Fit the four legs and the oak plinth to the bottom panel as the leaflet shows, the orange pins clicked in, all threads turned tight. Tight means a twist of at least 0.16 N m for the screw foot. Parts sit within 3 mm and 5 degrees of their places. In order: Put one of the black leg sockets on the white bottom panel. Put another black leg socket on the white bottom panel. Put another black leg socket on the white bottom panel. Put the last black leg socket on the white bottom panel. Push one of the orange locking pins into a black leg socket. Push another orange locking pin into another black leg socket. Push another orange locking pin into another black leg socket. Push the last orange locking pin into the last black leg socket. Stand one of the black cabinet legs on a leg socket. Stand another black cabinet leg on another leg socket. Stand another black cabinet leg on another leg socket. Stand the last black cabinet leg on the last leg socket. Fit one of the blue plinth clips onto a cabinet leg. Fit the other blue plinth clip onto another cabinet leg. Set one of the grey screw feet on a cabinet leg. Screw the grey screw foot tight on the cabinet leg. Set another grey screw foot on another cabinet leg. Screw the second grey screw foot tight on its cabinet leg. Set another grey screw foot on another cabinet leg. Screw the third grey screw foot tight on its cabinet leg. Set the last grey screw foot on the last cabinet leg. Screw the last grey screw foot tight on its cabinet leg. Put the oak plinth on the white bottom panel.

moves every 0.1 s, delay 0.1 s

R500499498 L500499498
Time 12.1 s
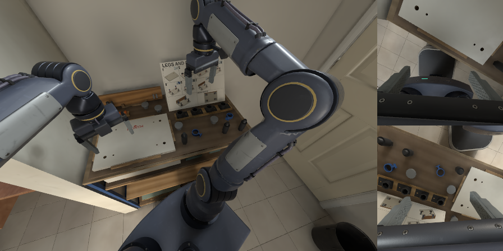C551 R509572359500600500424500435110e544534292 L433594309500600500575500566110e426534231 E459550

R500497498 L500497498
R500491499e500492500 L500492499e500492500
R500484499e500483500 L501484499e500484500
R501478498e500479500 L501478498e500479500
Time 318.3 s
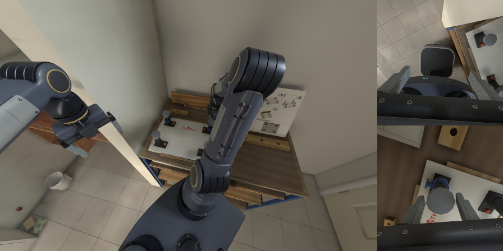C552 R533650372500600500525500403057e533538315 L426593303500600500569500573110e426533225 E454552

hold
R501499499500500500500
hold
R500499498500500500493
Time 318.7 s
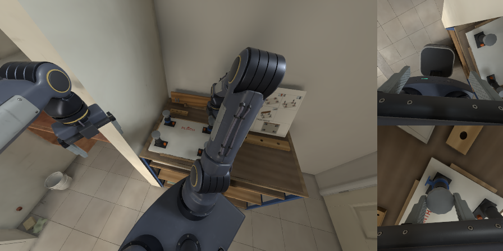C552 R533650372500600500535500406048e534538315 L426593303500600500569500573110e426533225 E454552

R500499498501500500504
hold
R500499499500500500500
hold
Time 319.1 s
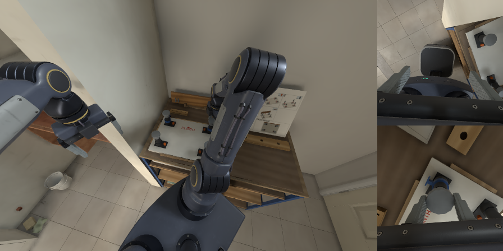C552 R534650372500600501535501406048e534538314 L426593303500600500569500573110e426533225 E454552

hold
hold
R500499498500525500500
R500500498500550500500
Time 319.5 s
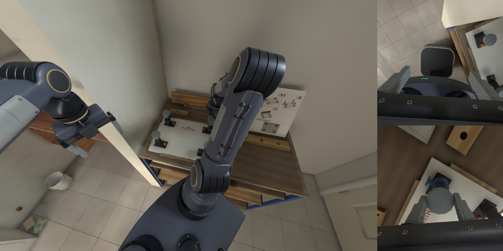C552 R533650372500600500535500406048e534538315 L426593303500600500569500573110e426533225 E454552

R500500499500558500500
R500500499500559500500
R500500498500559501500
R500500498500558501500
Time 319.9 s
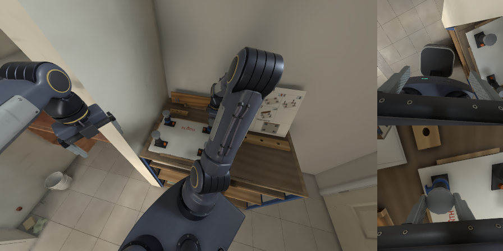C552 R534650372500600500456500410048e533538315 L426593303500600500569500573110e426533225 E454552

R500500498500558501500
R500500499500559501500
R499500499499559501500
R499500499499559501500
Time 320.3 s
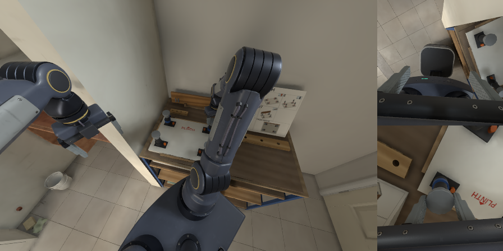C552 R534650372500600501403500477048e531537315 L426593303500600500569500573110e426533225 E454552

R499500498500559501500
R499500498501560501500
R499500499501560501500
R499500499500558501500
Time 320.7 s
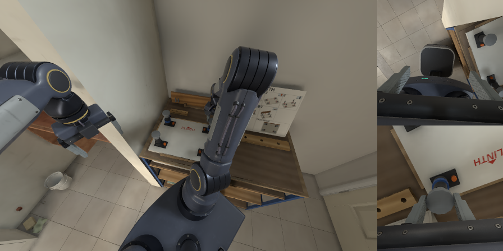C552 R534650372501600500421501562048e530537316 L426593303500600500569500573110e426533225 E454552

R498500500501559501500
R499500500501559501500
R499500500502558501500
R499500500502559501500
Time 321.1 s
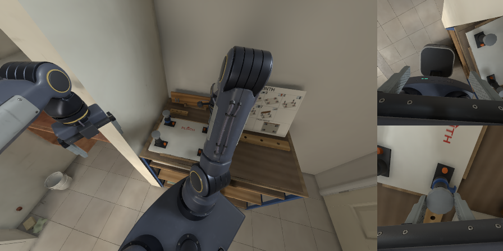C552 R534650372500600499498501600048e528537317 L426593303500600500569500573110e426533225 E454552

R500500500501560500500
R500500500501559500500
R500500500501558500500
R500500500501555500510
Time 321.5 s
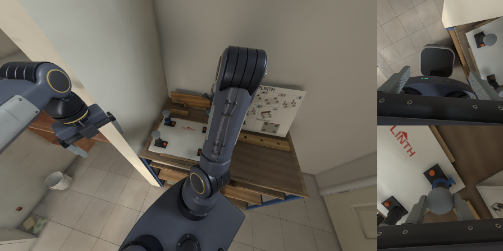C552 R533650372499600499583501556048e524537317 L426593303500600500569500573110e426533225 E454552

R501500500501535500509
R501500499500513500500
hold
hold
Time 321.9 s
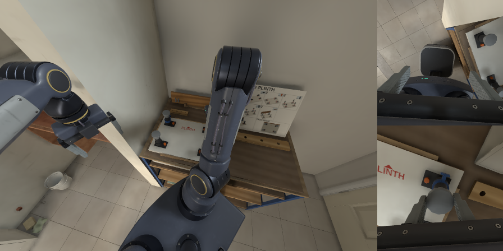C552 R534650372499600500599501517052e523537317 L426593303500600500569500573110e426533225 E454552

hold
R500498499501496499500
R499498499501476499500
R499499499500454500500
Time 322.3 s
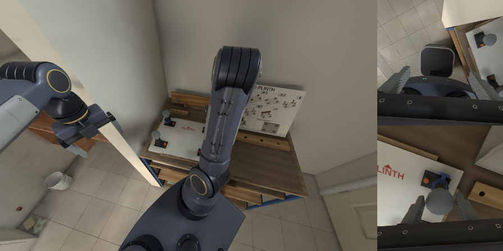C552 R533650372500600500597500524057e524537317 L426593303500600500569500573110e426533224 E454552

R501499498500445500500
R501499498500442500500
R500499499500443500500
R500499499501443500500
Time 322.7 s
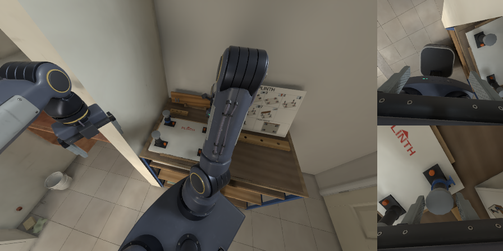C552 R534651372500600500557500582057e526537316 L426593303500600500569500573110e426533224 E454552

R500499499501444500500
R500499498500442500500
R500499498500443500500
R500499499500443500500
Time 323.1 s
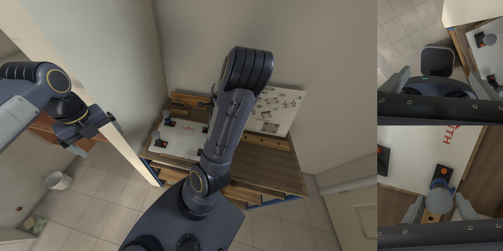C552 R534651372500600500474500597057e529537316 L426593303500600500569500573110e426533225 E454552

R500499499500443500500
R500499499500443500500
R500499498501443500500
R500499498501443500500
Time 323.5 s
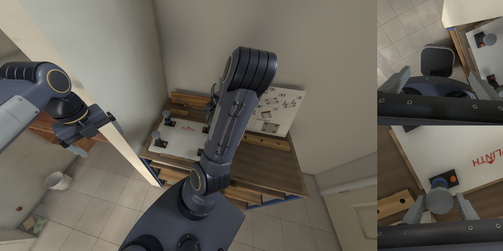C552 R533651372499600500410500543057e530537316 L426593303500600500569500573110e426533224 E454552

R500499499500443499500
R500499499500442499500
R500499498500442500500
R500498498501442500500
